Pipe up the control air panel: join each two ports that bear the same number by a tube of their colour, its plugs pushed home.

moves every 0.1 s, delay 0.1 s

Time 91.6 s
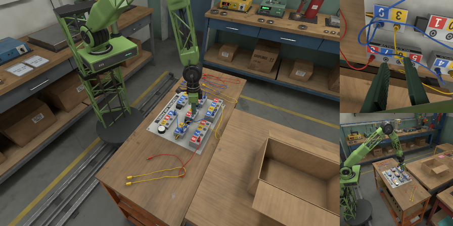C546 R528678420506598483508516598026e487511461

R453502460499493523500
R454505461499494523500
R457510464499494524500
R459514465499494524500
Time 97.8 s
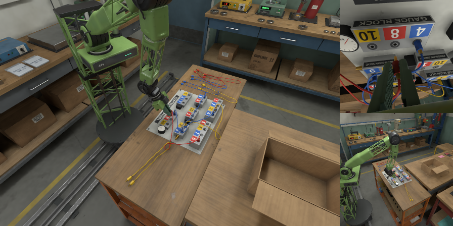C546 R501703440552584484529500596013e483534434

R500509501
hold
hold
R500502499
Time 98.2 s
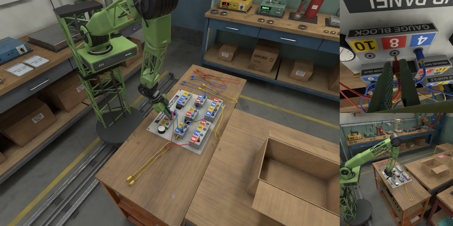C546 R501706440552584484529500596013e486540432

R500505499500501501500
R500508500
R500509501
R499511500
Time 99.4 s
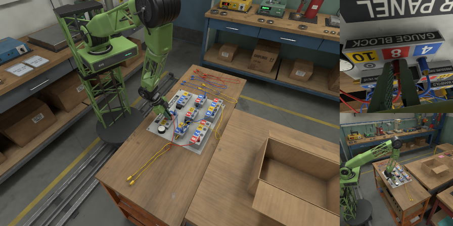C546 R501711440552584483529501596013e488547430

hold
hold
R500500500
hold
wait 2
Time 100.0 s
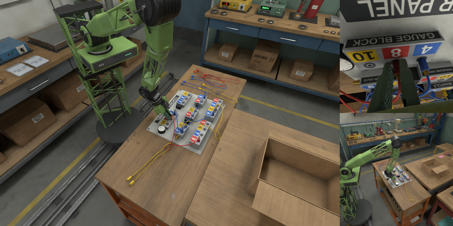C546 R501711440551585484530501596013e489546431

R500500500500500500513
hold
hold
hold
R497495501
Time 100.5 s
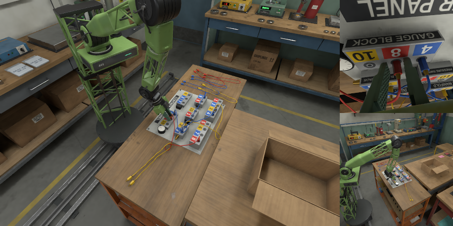C546 R501711440551585484530501596026e489546431

R491483502501499500500
R486470501502496502500
R483460498502492505500
R483456494502488508500
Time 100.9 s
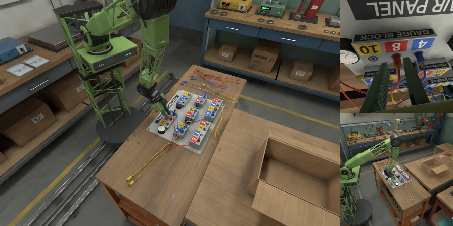C546 R497704440550585486527500596026e483538431

R482455484500486510500
R483457472497485512500
R481467459495485515500
R477478449494486518500
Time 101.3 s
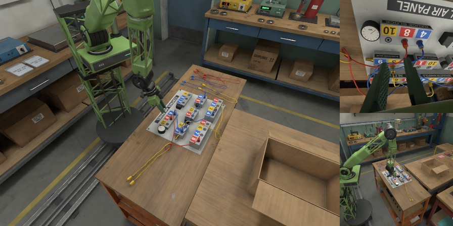C546 R490685434540592494508503600026e465512437

R476488445493487519500
R477493447493487519500
R479497452493489519500
R480499455492491518500
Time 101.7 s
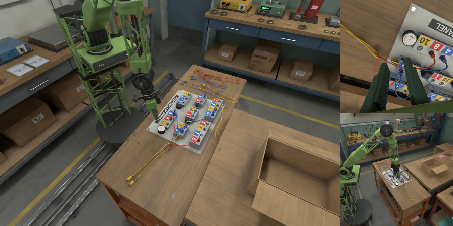C546 R480679412516598490485512598026e455504438

R482500456492491518500
R481502453491491520500
R480507453491491522500
R481512454491491522500
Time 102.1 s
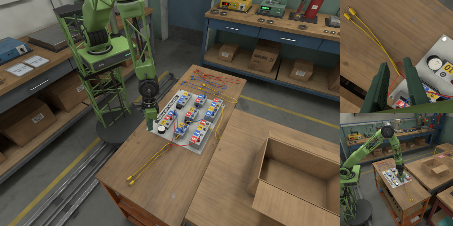C546 R471679392491597479467517593026e456507435

R482516457491491522500
R482521460491490523500
R484525464491490523500
R486528468491490523500
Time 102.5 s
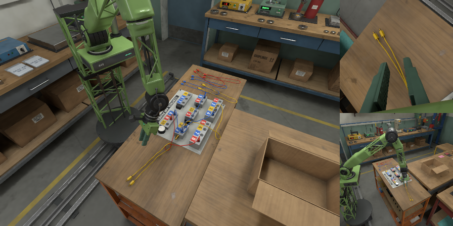C546 R463684373465586464449515585026e463521427

R488531472492490522500
R490533475492490522500
R492534479492490520500
R494535484494492514500
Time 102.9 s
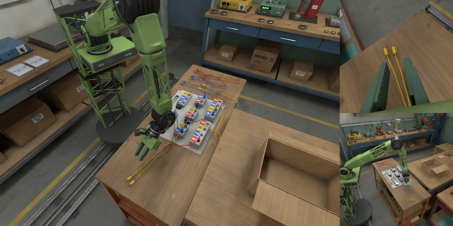C546 R458696360446566447434506575026e473543418

R496530489497495508500
R497518495
R500506500499499501500
hold
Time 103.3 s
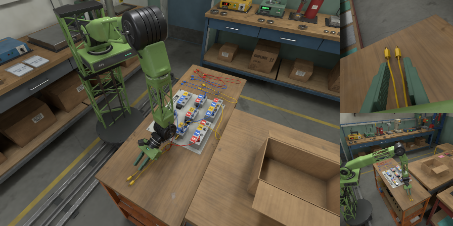C546 R456708354442555439428500569026e477560413

hold
R492502493500501500496
R484502487500502500500
R479506484501502500500
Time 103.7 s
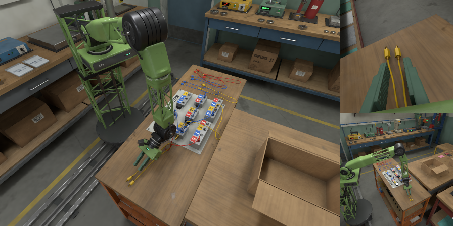C546 R455708353442554439427500569025e476561412

R481509485501502500500
R485513487500502500500
R490515491
R494515496500501500500
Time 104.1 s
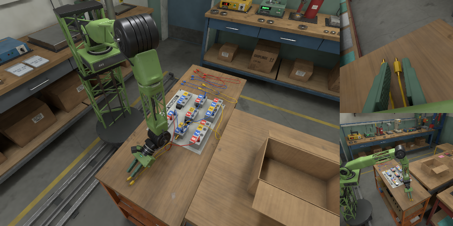C546 R447712346440555441430500571022e470564406

R497512498
R499507499
hold
hold
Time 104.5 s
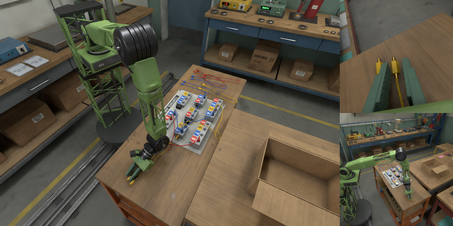C546 R445717345440555442431500572022e469569403

R500500500500500500478
hold
hold
hold
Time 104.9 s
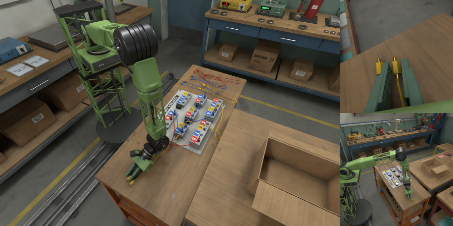C546 R445717345440555442431500572014e469569403

hold
hold
hold
hold
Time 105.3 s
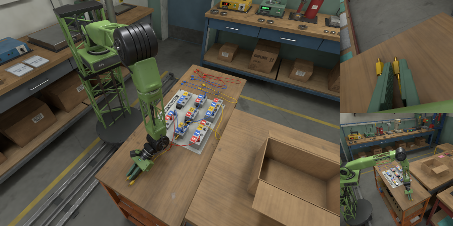C546 R445717345440555442431500572013e469569403

R501485501500500499500
R502469503500501497500
R503462506502505490500
R504465508505509484500
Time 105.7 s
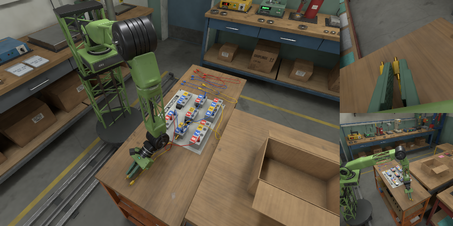C546 R446710346441556442431501572013e468562405

R506465509505511480500
R508465512505511478500
R512469519506510478500
R516474526506509478500
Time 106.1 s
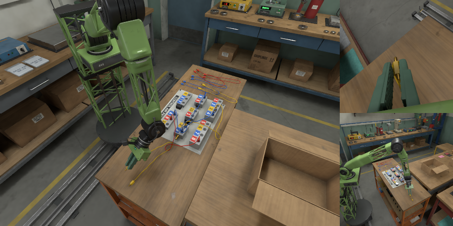C546 R448695350451574454444513582013e459539411

R521480534507509478500
R524486538508508477500
R526491541508508477500
R527494543508508478500
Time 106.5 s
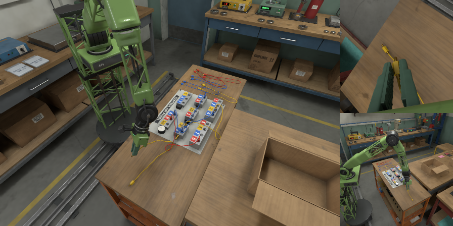C546 R456686364473591468461520590013e452520420

R528496544508509478500
R527498545508509478500
R526499544507509479500
R525500542507509481500
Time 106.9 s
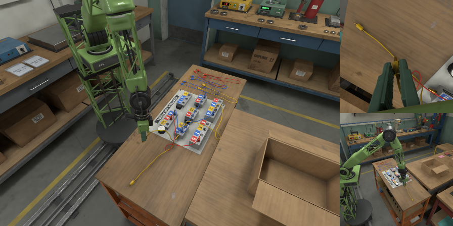C546 R468683382500598480479519596013e449511426

R525503544506509481500
R528504548506510480500
R529506549506512480500
R529509550506512481500
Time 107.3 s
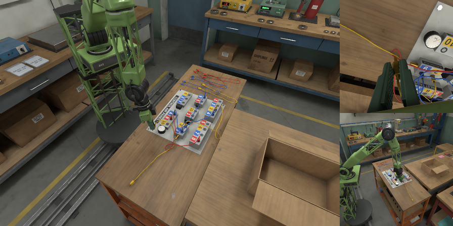C546 R479683401525596487498513599013e450509429

R528516547505511483500
R526523544504511485500
R522530537503511488500
R517537528501511491500
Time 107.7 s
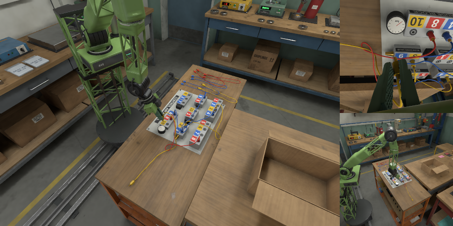C546 R490689421546588488518504598013e461518428

R510537517500508494500
R505533508
R501521503
R500509501
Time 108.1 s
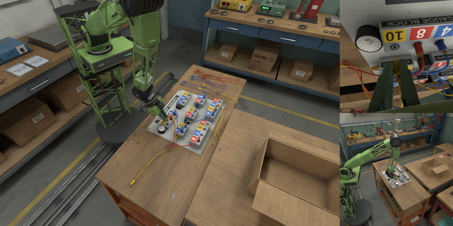C546 R495704430553583483529501596013e475538424

hold
hold
hold
hold
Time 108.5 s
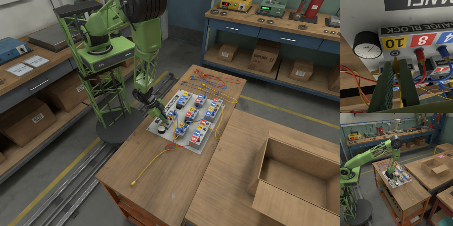C546 R495707430553583483529501596013e476540423

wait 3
R500502500501500501500
R500505500
R500508500
R500509500
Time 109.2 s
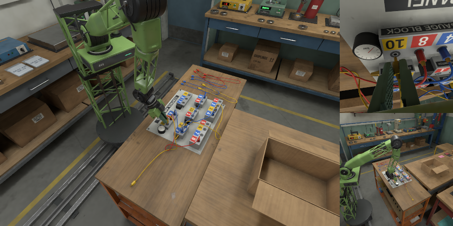C546 R495707430552584484529500596013e477541423

R500510500
R500512499
R500514499
R500514499
